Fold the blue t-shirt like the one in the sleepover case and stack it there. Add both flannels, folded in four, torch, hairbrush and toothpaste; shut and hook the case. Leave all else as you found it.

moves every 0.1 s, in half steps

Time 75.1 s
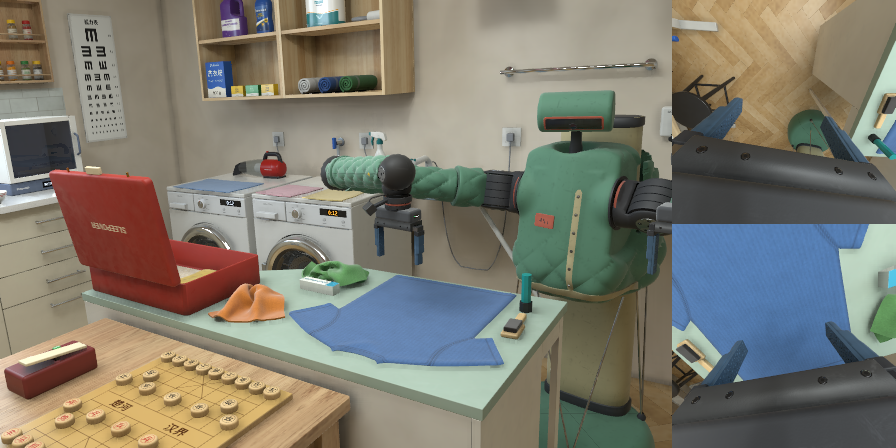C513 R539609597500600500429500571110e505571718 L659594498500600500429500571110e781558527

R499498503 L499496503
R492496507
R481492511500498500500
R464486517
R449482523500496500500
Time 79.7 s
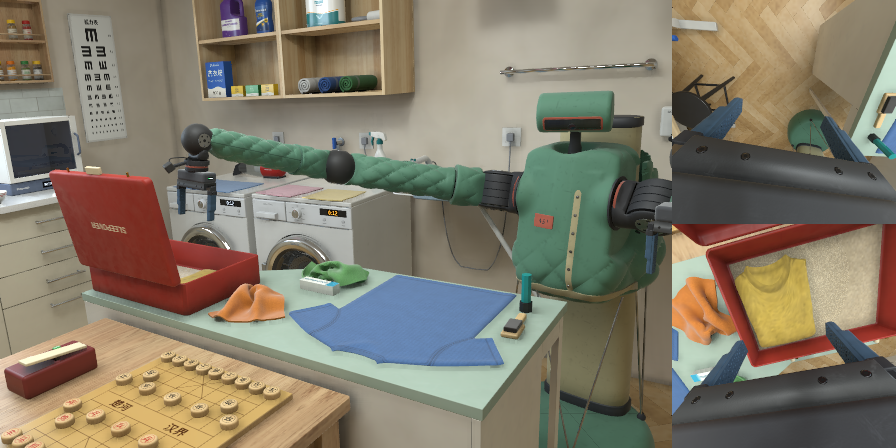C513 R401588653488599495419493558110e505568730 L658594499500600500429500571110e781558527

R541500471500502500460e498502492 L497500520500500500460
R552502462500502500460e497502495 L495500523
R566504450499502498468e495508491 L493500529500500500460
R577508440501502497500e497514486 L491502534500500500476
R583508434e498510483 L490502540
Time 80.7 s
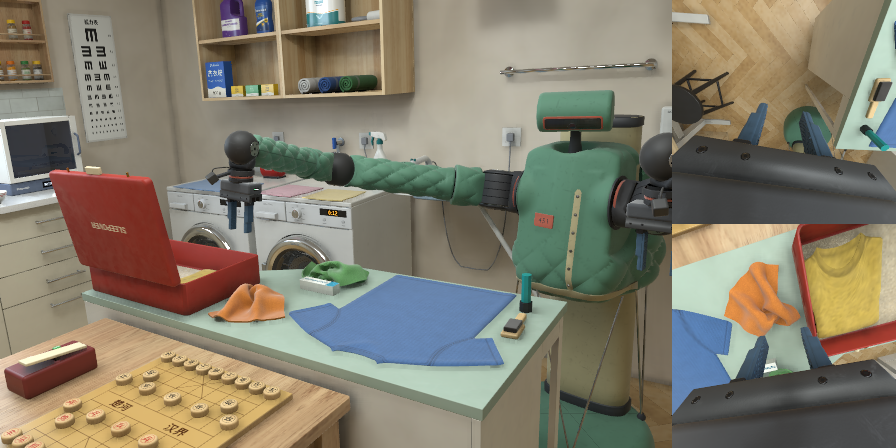C513 R437593624490599496420494560046e504570732 L654595515500600500429500571046e779556527

R584508436501502497500e499504457 L491502537
R583508434501502497500e501506456 L492500539
R584508436e501504456 L492500539
R584506436499502498500e501504452 L492500539
R582506437499502498500e502502444 L489500538
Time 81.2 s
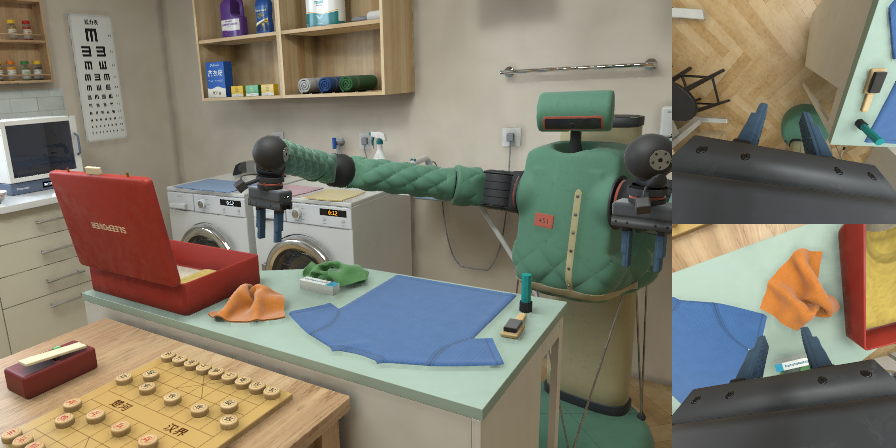C513 R458595606491600497422495562046e505569725 L651597524500600500429500571046e777554527

R582508437501502497500e503504439 L489502538
R582508437501502497500e505504443 L489502538
R582506437e506502440 L490500540
R582504437499502498500e507506437 L490500540
R584506436e508508432 L492500539
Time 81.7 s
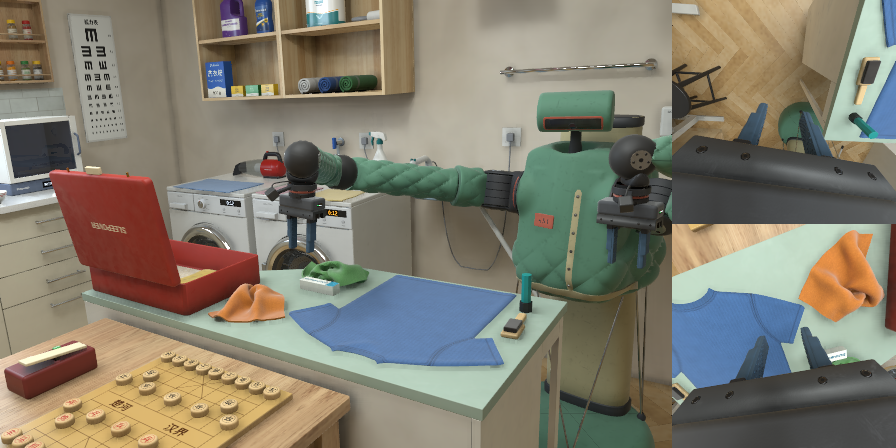C513 R482598587493600498423496564046e506569713 L648598535500600500429500571046e774552526

R584508436501502497500e512502430 L492502539
R582508437501502497500e513502429 L490502540
R578506439499504498500e514504431 L489500538
R580508438e516504430 L490500540
R580508438499502498500 L490500540
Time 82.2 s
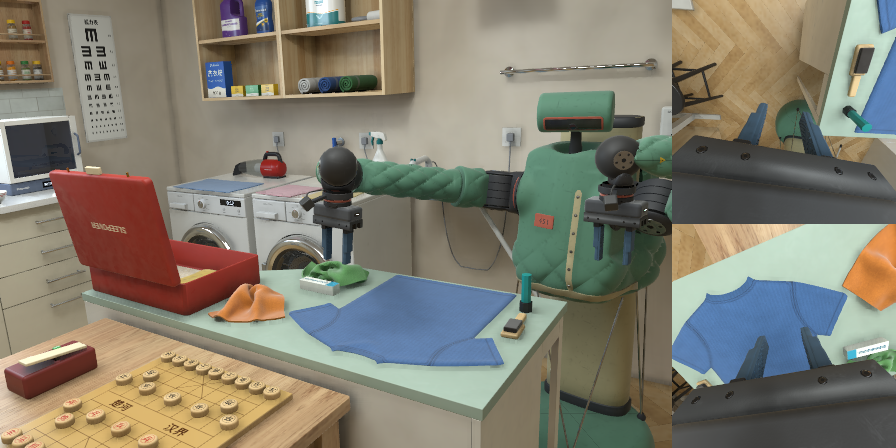C513 R501600572494600498424496565046e509568697 L646599543500600500429500571046e771549526

R582506437501502497500 L490500540
R580508438501502497500 L489502538
R582508437499502498500e527504424 L490502540
R580506438499502498500e530500422 L489500538
R582504437499502498500e534502420 L490500540
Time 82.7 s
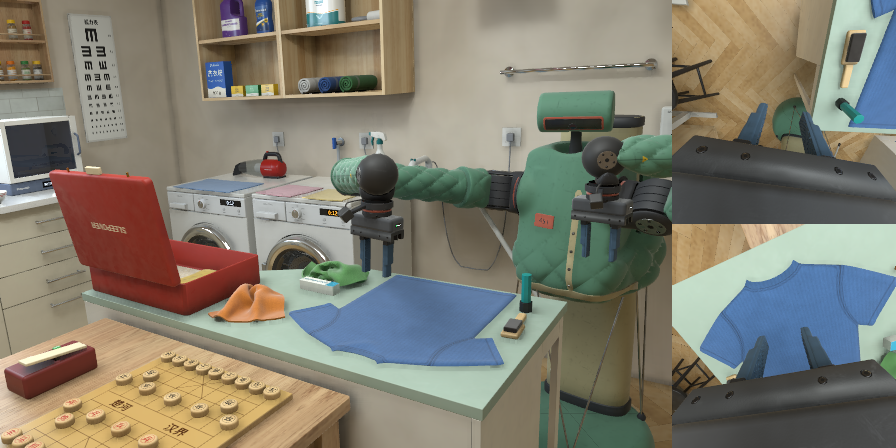C513 R522603554495600499425497567046e515568680 L643600553500600500429500571046e766546526

R580506438499502498500e535508422 L490500540
R582508437499502498500e538510420 L490502540
R580506438499502498500e542508418 L489502538
R581506440499502498500e544510419 L490502540
R581506440499502498500e548512417 L490500540
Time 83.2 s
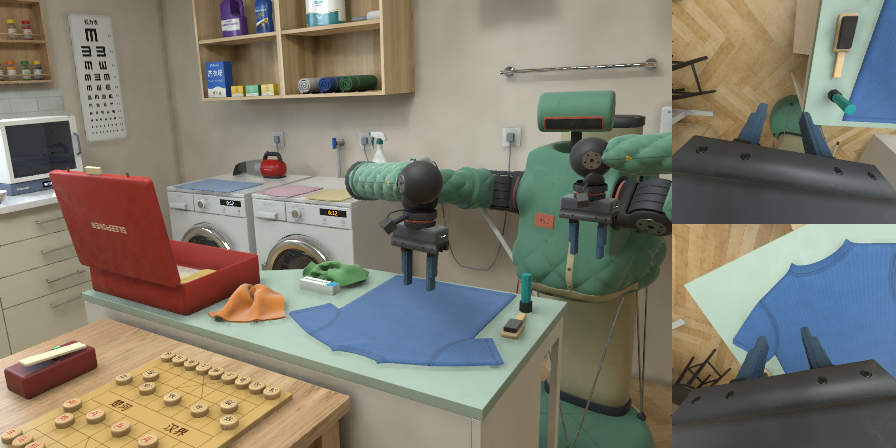C513 R546606535497600499427498568046e524568661 L640601563501600500429500571046e760541525

R582508437501502497500e554512416 L488500541
R580508438e558508418 L489500538
R582508437499502498500e561510419 L490500540
R580506438e562512422 L490500540
R580506438499502498500e569510421 L490500540
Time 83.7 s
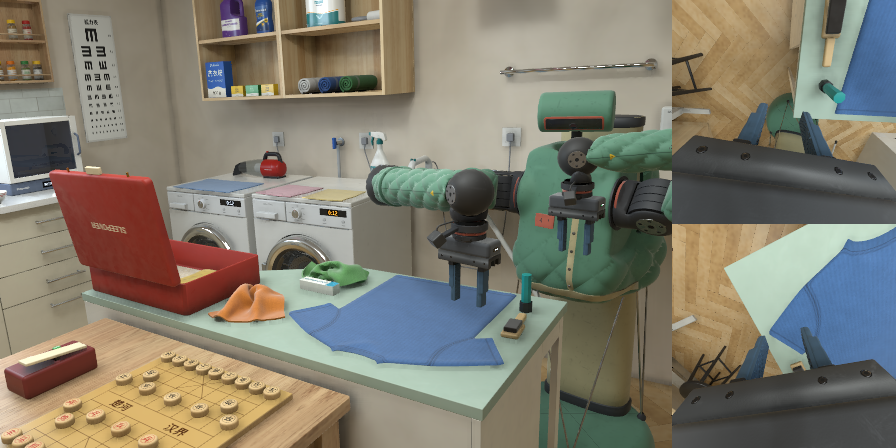C513 R567609518499600500428499569046e538568642 L637602573500600500429500571046e754537526

R579506441 L489502538
R579504441500502500500 L489502538e470486498
R571506447500502500500 L490502535e472486499
R558504457499502498500 L493500529
R540502469 L494498522
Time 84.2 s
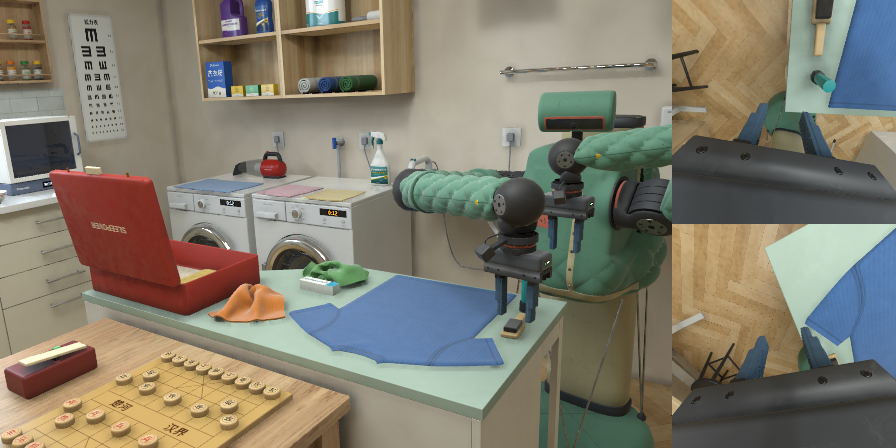C513 R584611504500600501429499571046e554569627 L635603580500600500429500571046e747532527

R530500479 L495498516
R518498490 L497498511
hold
hold
hold
R499496503
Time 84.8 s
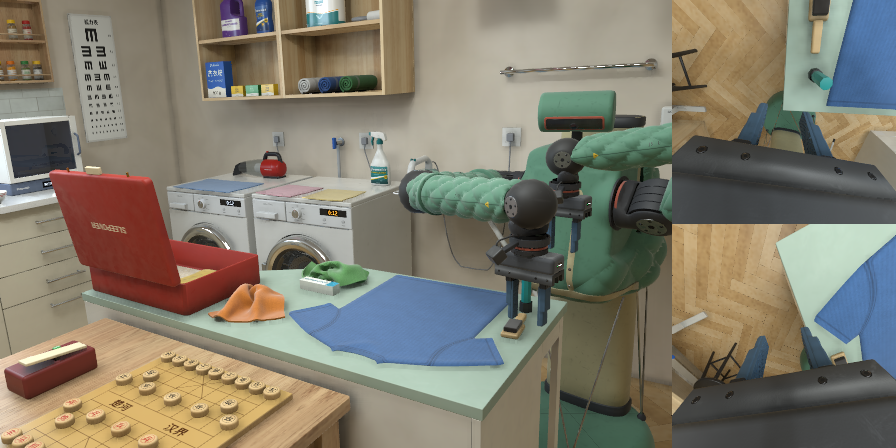C513 R588611501500600500429500571046e558570623 L634603582500600500429500571046e745531527

L502496504
L501494506
hold
hold
hold
hold
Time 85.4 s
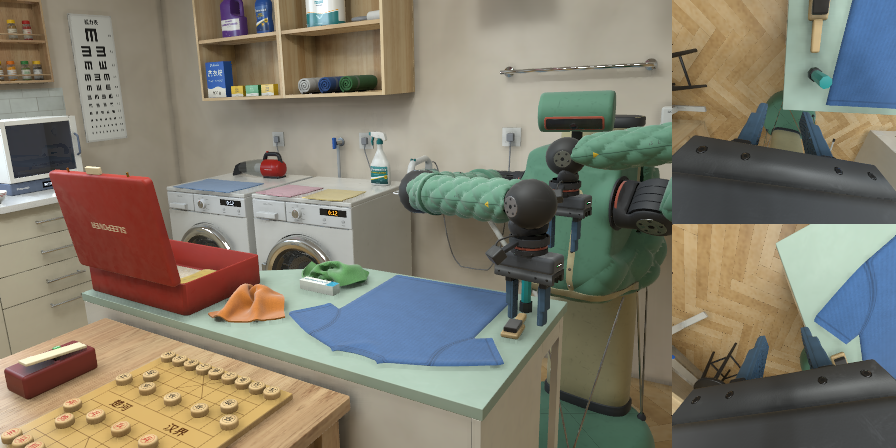C513 R588611501500600500429500571046e558570623 L634603582500600500429500571046e745531527

B500497501
B500487506
B501474512
B502460518
B502449523
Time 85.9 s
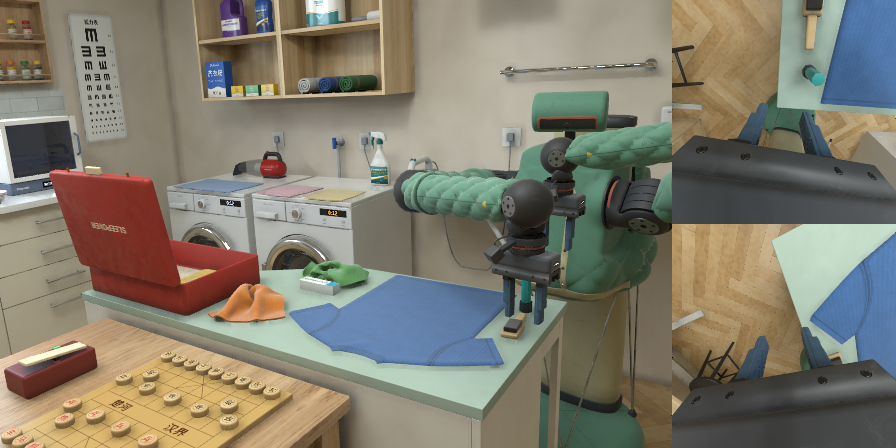C513 R587611503500600501428499569046e552570627 L632603586500600501428500569046e742530535

B503441528
B503437528
B503438528
B502441526
B501446523
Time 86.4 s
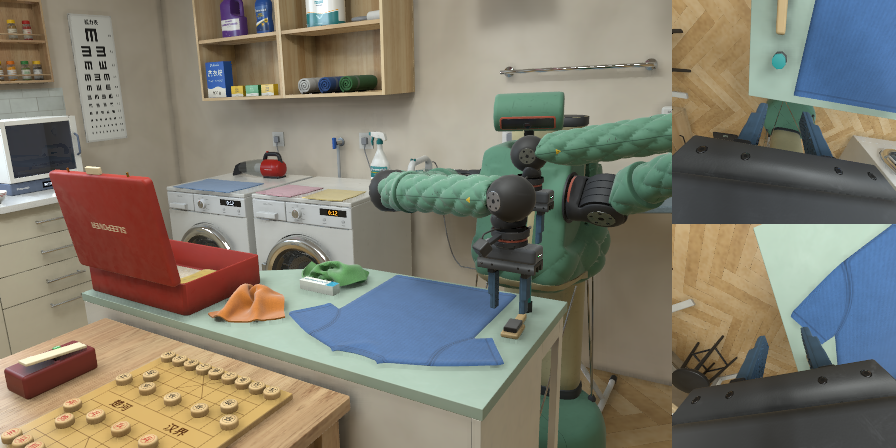C513 R583611515500600500421500561046e538570633 L618603603500600500421500561046e736531562

B500456519
B500468514
B500483507
hold
hold
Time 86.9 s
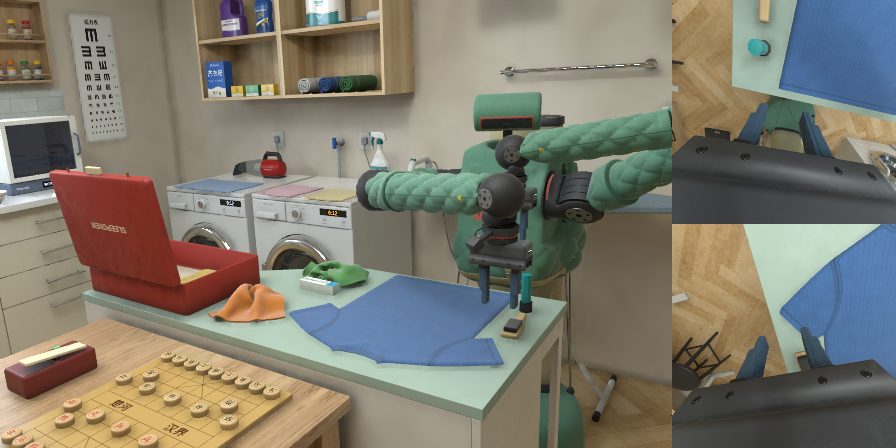C513 R581611521500600500418500557046e531570636 L612603610500600500418500557046e732532574

hold
hold
hold
hold
hold
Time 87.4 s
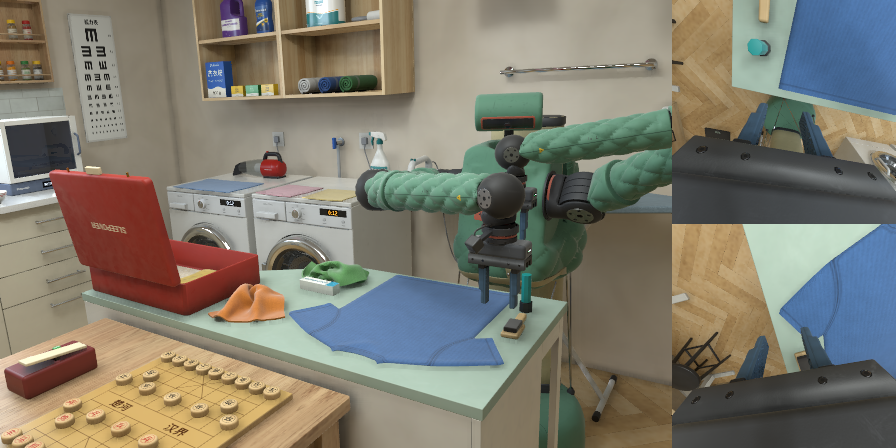C513 R581611521500600500418500557046e530570637 L612603610500600500418500557046e731531574

hold
R498502505500500500494 L497504504500496500494
R493506508 L492512507500492500500
R491514509 L489520508500490500500
R492522511 L489528508500486500500
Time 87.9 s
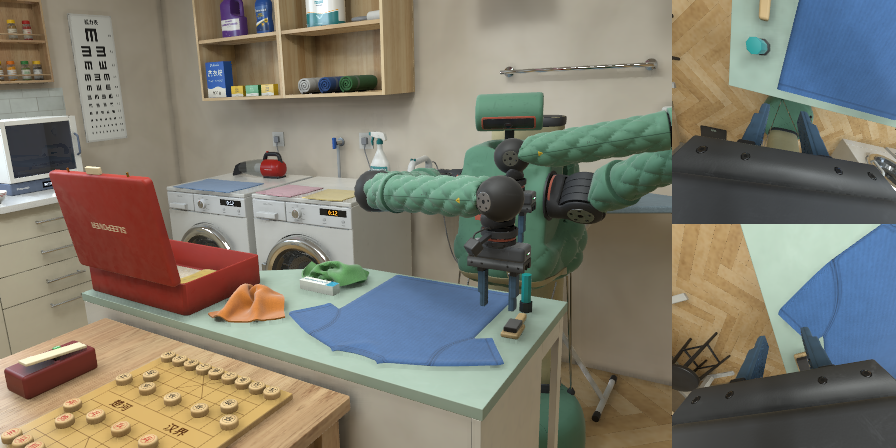C513 R580613522500600500418500557046e529571637 L611606610500600501416500553040e729531573

R492530511 L490538508498486501500
R489534513 L490546508498486501500e476510486
R487542514 L490556508500488500500e473514483
R487548514 L490564508500490500500e471522480
R491552512 L493566504e476530477
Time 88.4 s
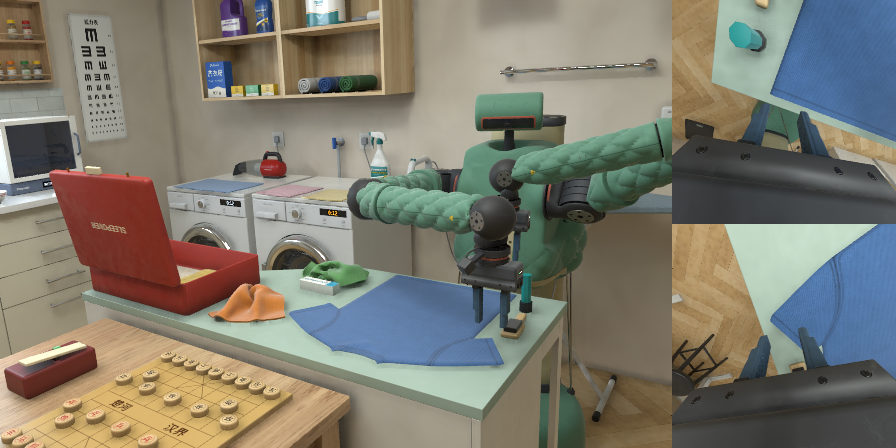C513 R578622524500600500418500557040e523577639 L609618611500600500410500544040e723533570

R494552510 L498568501e478534476
R497546506 L498560501e480532479
R498540505 L499554503e480530481
R498534505 L499544503e484526484
R499526503 L498536501
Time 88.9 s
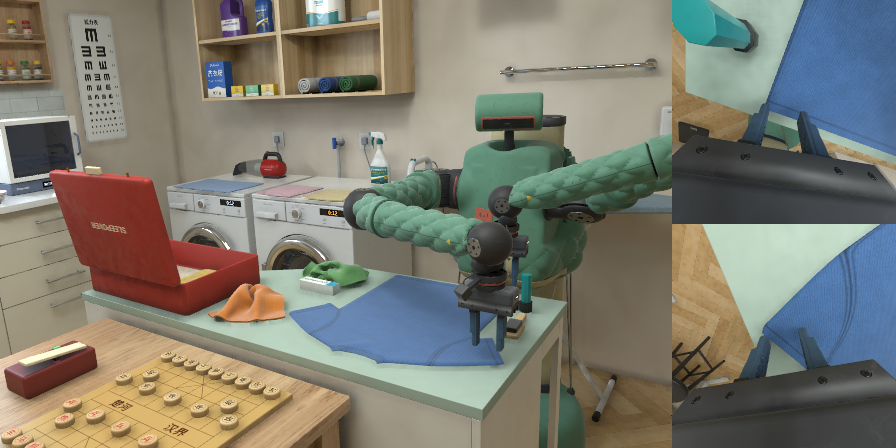C513 R576636525500600500418500557040e521584639 L609635611500600500410500543040e718539566

R499520503 L498526501
R499514503 L501516502
R499506503 L502506504
L499500503
hold
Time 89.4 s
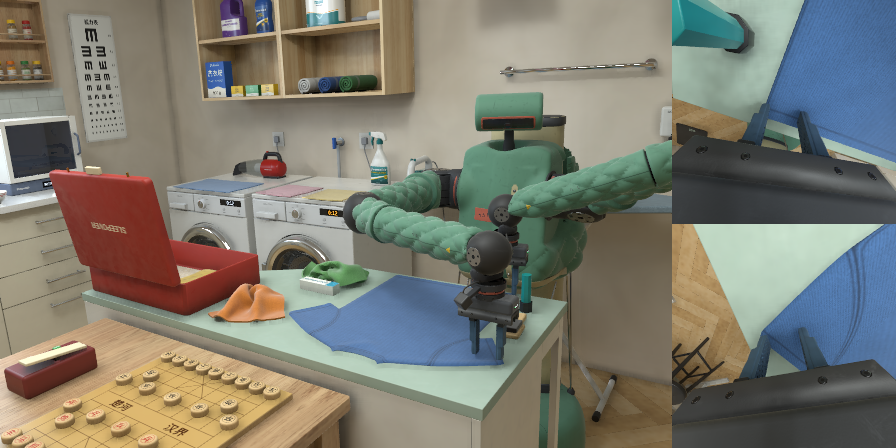C513 R576640525500600500418500557040e521586639 L609640611500600500410500543040e716541564

hold
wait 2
R498496505 L499496503500498500500
R497494506
hold
hold
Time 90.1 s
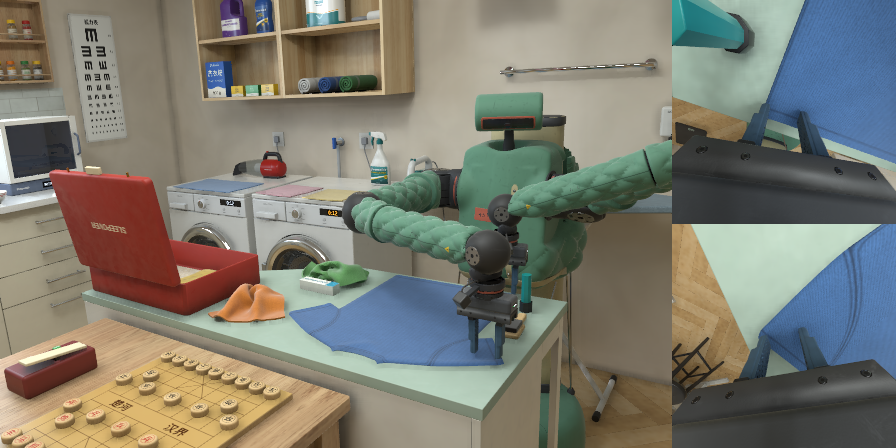C513 R576640526500600500418500557040e520586640 L608640611500600500409500542040e716541564

hold
R499498503 L501500502
R499500503
R499502503 L499502503
R501504502 L499502503
R499504503 L499504503
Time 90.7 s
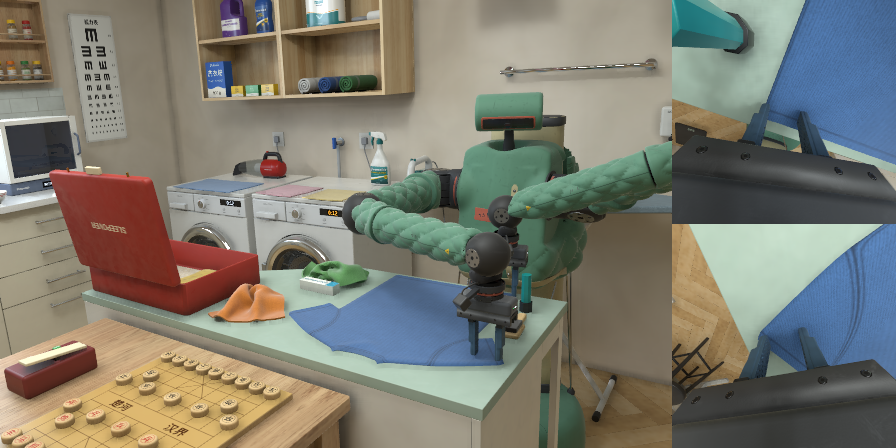C513 R576641526500600500418500557040e520586640 L609641611500600500409500542040e716541564

R499502503
R499500503 L500502504
hold
hold
hold
R499498503
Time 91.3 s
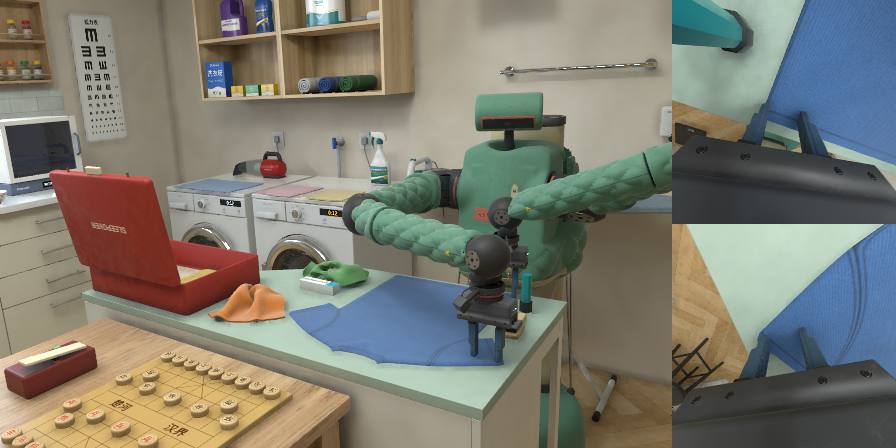C513 R576642526500600500418500557040e520587640 L609642611500600500409500542040e716542564

R499500503 L499500503
R499502503 L499502503
R501502502 L499502503
R502504504 L499502503
R500504504 L499502503
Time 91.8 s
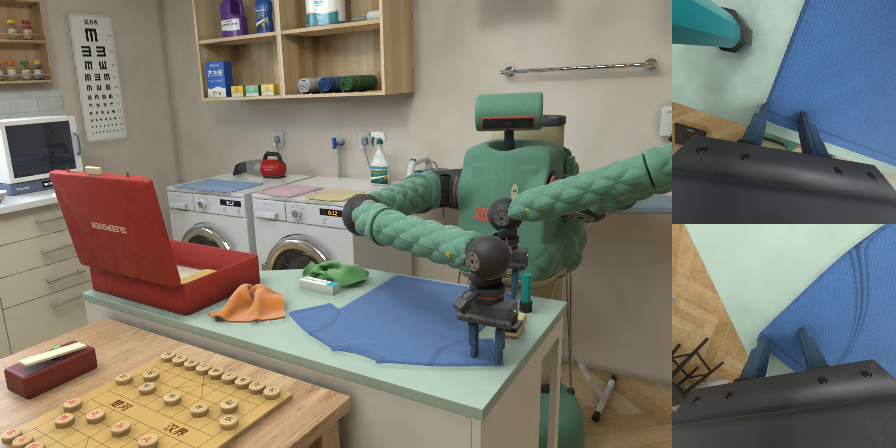C513 R576643526500600500418500557040e520588640 L609643611500600500409500542040e715542563

L498504501
hold
R499502503 L499502503
hold
hold
R499504503
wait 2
R499502503500500500497 L499502503500500500497
R496502505 L495502503
R493502508 L491502505
R490502510498500501497 L489502508500500500497
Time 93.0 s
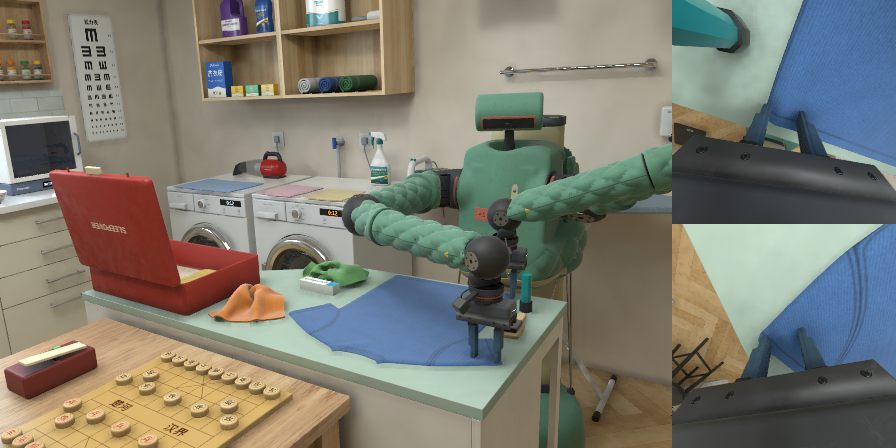C513 R575643526500600500418500557037e519588640 L608643611500600500409500542036e714542563

R490502510498500501497 L489502508500500500497
R489502508500500500500 L490502508
R489502508500500500497 L490502508498500501497
R490502510 L489500506
R491502509500500500497 L489500506500500500497
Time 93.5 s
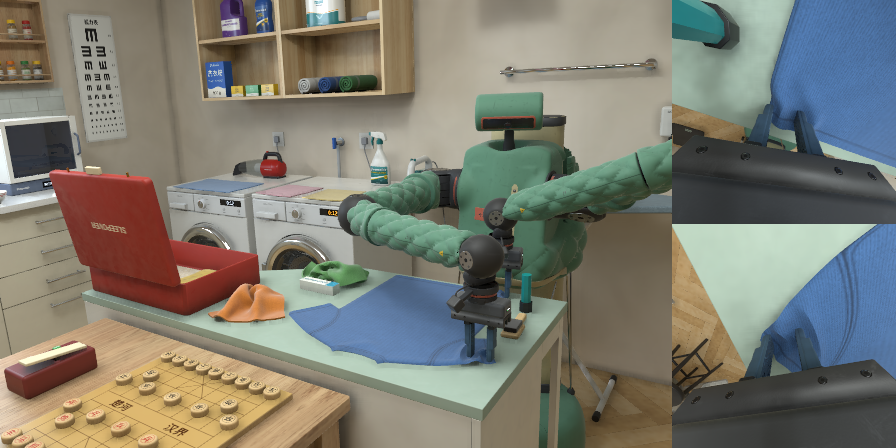C513 R573643528500600499418500557031e517588642 L605643612500600500409500542030e711542563

hold
R497504504500500500497 L497502504500500500497
hold
R499502503500500500497 L499502503499502498497
hold
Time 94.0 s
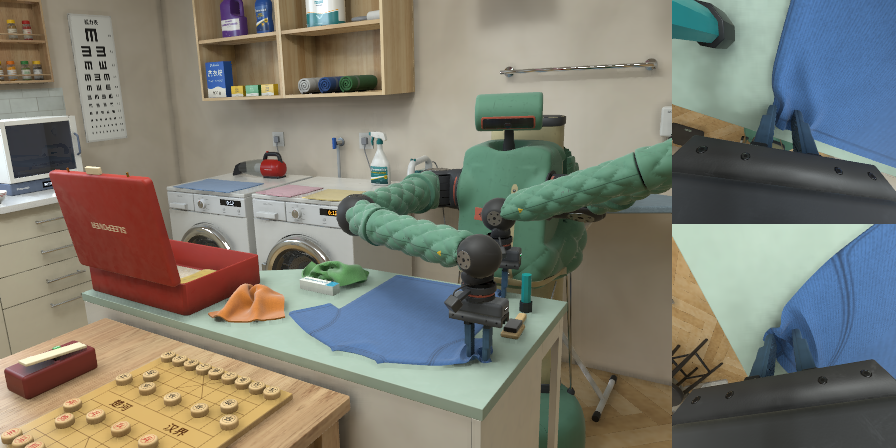C513 R572643528500600499418500557023e516588642 L605643613500600500409500542022e710541563

R499502503500500500497 L499502503500500500497
hold
R502502504500500500497 L501502502500500500497
R502502504500500500492 L501502502499500498492
hold
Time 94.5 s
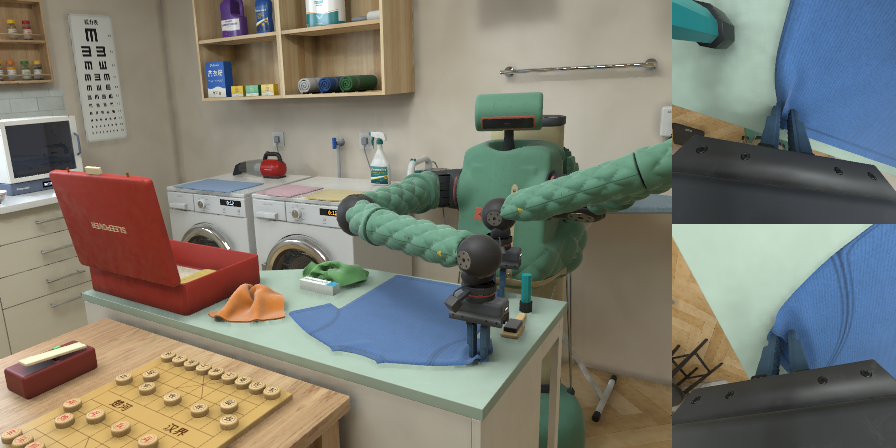C513 R572643528500600500418500558013e516588642 L605643613500600500409500542012e710542563

R499502503500500500495 L499500503500500500495
hold
R499502503500500500497 L499502503500500500497
hold
hold
hold
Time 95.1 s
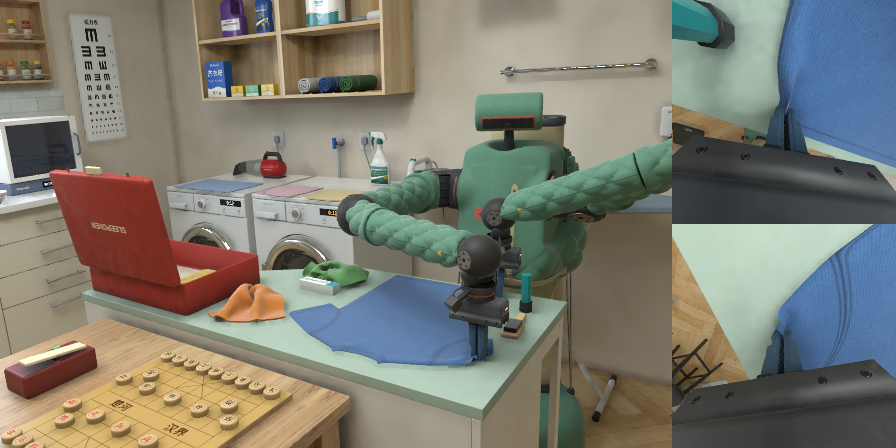C513 R572643528500600500418500558004e516588642 L605643613500600500409500542004e710542563

R499496503499498498497 L499498503497502499500
R500486504498498496500 L499496503495502496500
R498474505497500495500 L499492503496502493500
R497464506496500493500 L497488504496502493500
R491456509495500491500 L497484504495502491500
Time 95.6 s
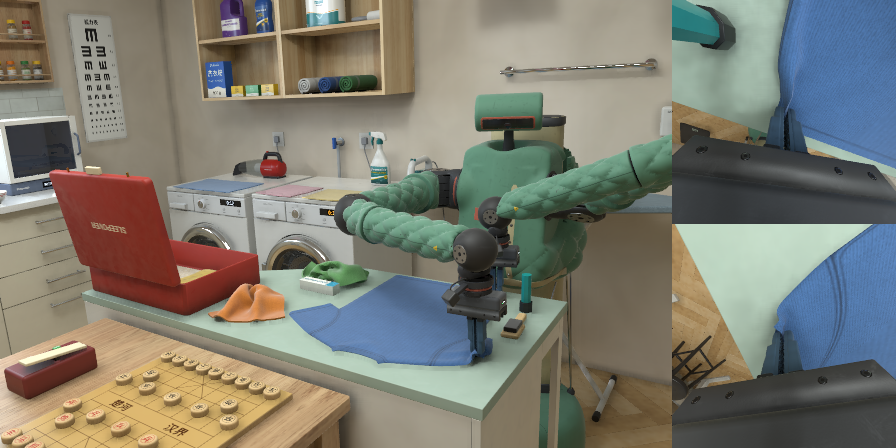C513 R572638528503600498418504557003e514587643 L604642613504600498410504543004e707539563

R488450511492500490500 L497482506494502489500
R483448514492500489500 L495482507494502489500
R477452517494500489500e475498521 L493482508494504489500
R472454520494500489500e471496525 L492482507493504488500
R471454523492500490500 L491484509493502488500
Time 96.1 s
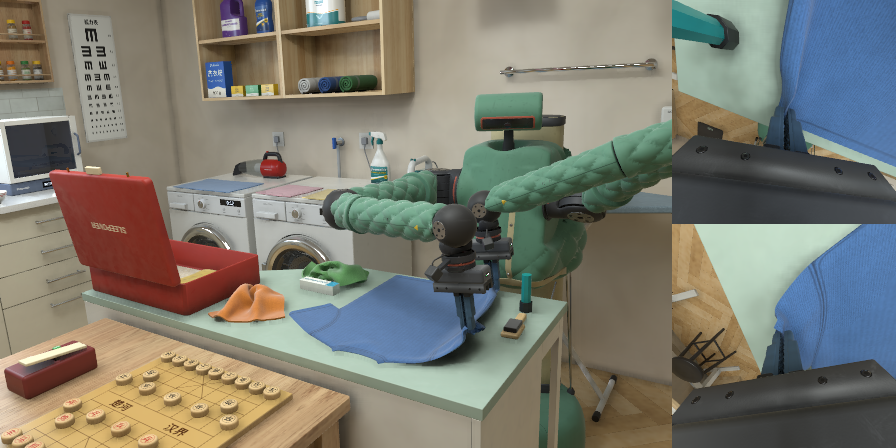C513 R567626532512599492419515556003e506584650 L603637614513599493412515545004e699533565

R469460526492500489500 L490486510493502488500
R465462528493500488500 L490486510493504488500
R457468530493500488500 L488486511493504488500
R457472530494500489500 L486488512494502489500e449484507
R456476533492500490500 L486490512494502489500
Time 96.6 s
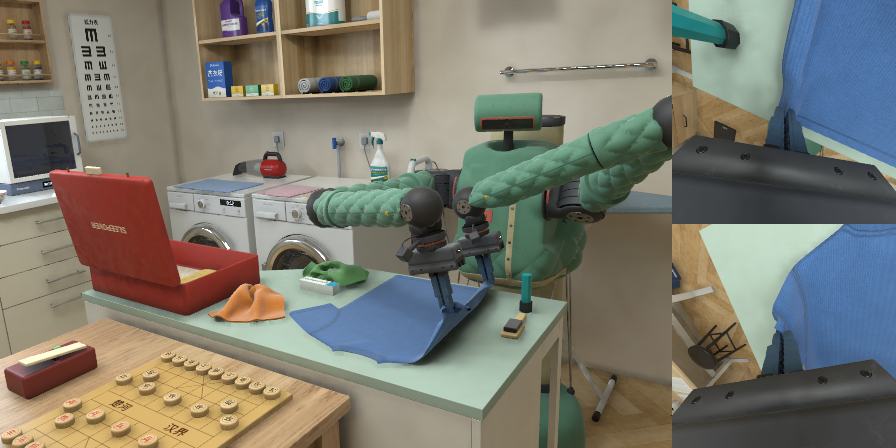C513 R557618538522597485421526555003e494586660 L600634616523596487415527546004e687527568

R456478533492500490500 L486490512494504489500
R453484535494500489500e460520544 L486492512493504488500
R453488535493500488500 L486492512493502488500
R453492535492500489500 L486494512494502489500
R451498536492500490500 L486496512494502489500
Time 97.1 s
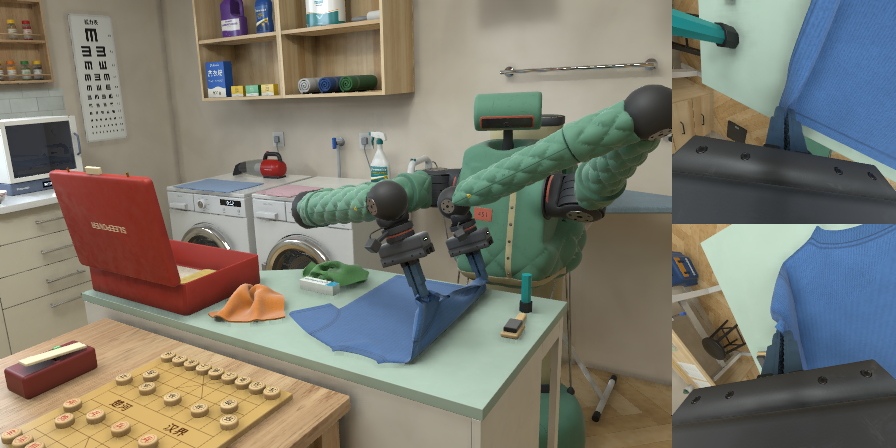C513 R545615547531593479424537553003e482590673 L596633618532593481420537547004e674523572

R455502534494500489500 L486498512494504489500
R455506534493500488500 L488498511493504488500
R456514533492500490500e470534546 L488500511492502490500
R458516532492500490500 L488502511492502490500
R462520530494500489500 L490502510492504489500
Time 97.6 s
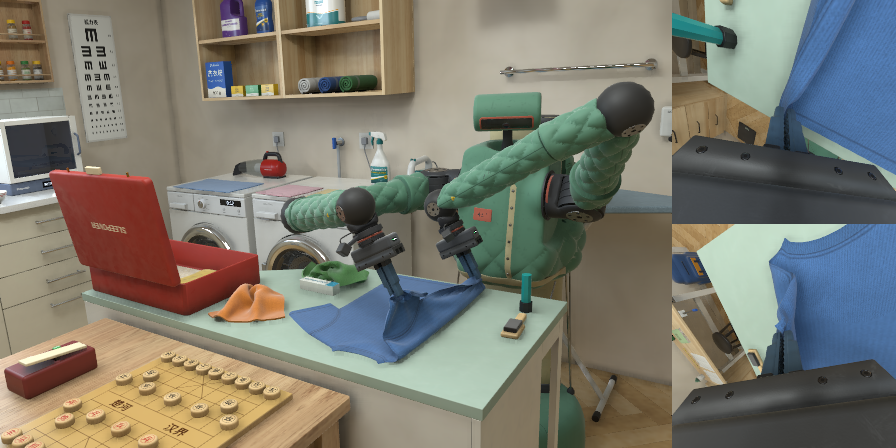C513 R534617555538589474427546551003e473597687 L593633621539589475424546546004e661521576

R463524527493500488500 L491502509493504488500
R468528524492500489500 L491504509494502489500
R471532523492500490500 L492506507494502489500
R476534518492500490500 L494508506492504490500
R479538516492500490500 L496508505492504490500
